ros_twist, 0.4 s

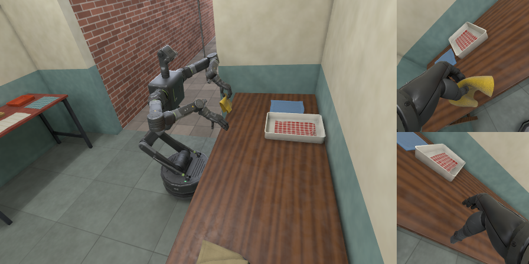R 477 -229 140, 14 6 -99, 99 0 14, 93, tips 15 -7 124, 21 101 126, 4 101 125, -12 102 121, -28 101 104. L 450 112 189, 6 -4 -100, -100 8 -6, 6, tips 16 -39 124, 21 -60 125, 4 -59 125, -12 -54 122, -27 -56 109. Base. Camera 829 -1388 986, -33 74 -58, 94 31 -13

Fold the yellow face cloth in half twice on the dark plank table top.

right_twist: {linear: {x: 0.000, y: -0.001, z: 0.000}, angular: {x: 0.00, y: 0.00, z: 0.00}}
right_gripper: {position: 0.093}
right_thumb: {thumb_x: 0.000, thumb_y: 0.000, thumb_z: 0.000}
right_index: {index_x: 0.000, index_y: 0.000, index_z: 0.000}
right_middle: {middle_x: 0.000, middle_y: 0.000, middle_z: 0.000}
right_ring: {ring_x: 0.000, ring_y: 0.000, ring_z: 0.000}
right_little: {little_x: 0.000, little_y: 0.000, little_z: 0.000}
left_twist: {linear: {x: 0.013, y: -0.132, z: -0.060}, angular: {x: 0.01, y: 0.07, z: 0.00}}
left_gripper: {position: 0.000}
left_thumb: {thumb_x: 0.000, thumb_y: 0.000, thumb_z: 0.000}
left_index: {index_x: 0.000, index_y: 0.000, index_z: 0.000}
left_middle: {middle_x: 0.000, middle_y: 0.000, middle_z: 0.000}
left_ring: {ring_x: 0.000, ring_y: 0.000, ring_z: 0.000}
left_little: {little_x: 0.000, little_y: 0.000, little_z: 0.000}
cmd_vel: {linear: {x: 0.000, y: 0.000}, angular: {z: 0.000}}
